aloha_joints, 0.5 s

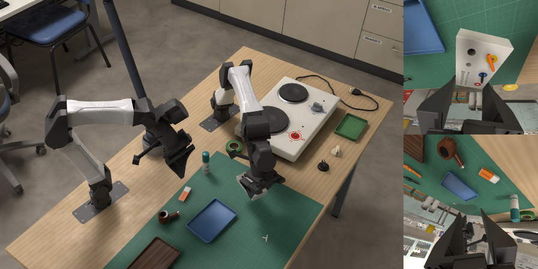R joints 59 -19 120 48 111 -8, 255 -104 145, 55 23 -80, -76 53 -37, 42. L joints 34 34 68 56 97 16, 455 47 85, 37 -10 -92, 28 96 1, 56. Camera 966 -694 1212, -51 50 -70, 71 71 -2
[0.587, 0.591, 1.195, 0.983, 1.693, 0.281, 0.74, 1.027, -0.329, 2.089, 0.840, 1.932, -0.137, 0.55]

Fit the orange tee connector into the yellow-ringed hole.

[0.705, 0.642, 1.127, 0.952, 1.531, -0.086, 0.61, 0.775, -0.522, 2.129, 1.086, 1.635, -0.116, 0.55]
